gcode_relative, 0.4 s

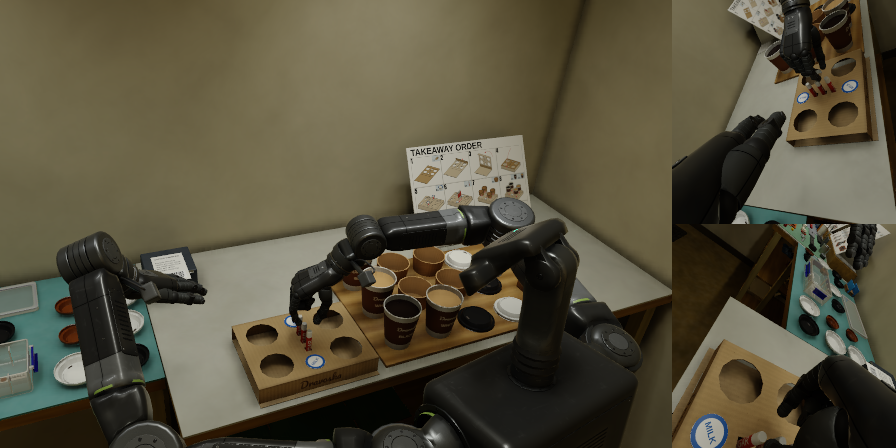R 493 98 123, 3 1 -100, 36 93 2, 11, tips 15 28 124, 15 66 125, 7 43 73, -10 41 65, -21 39 59. L 501 399 220, 0 0 -100, -43 90 0, 30, tips 56 -104 75, 26 -143 96, 4 -153 102, -18 -145 97, -40 -123 85. Base. Camera -311 611 933, 70 -49 -51, -54 -84 7

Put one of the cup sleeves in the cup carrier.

T1 G91 G1 X0.6 Y-0.2 Z0.3 A0.0 B0.0 C0.0 S11.4
T1 M100 (middle) -0.9 0.8 1.7
T2 G91 G1 X0.0 Y0.0 Z0.0 A0.0 B0.0 C0.0 S29.2
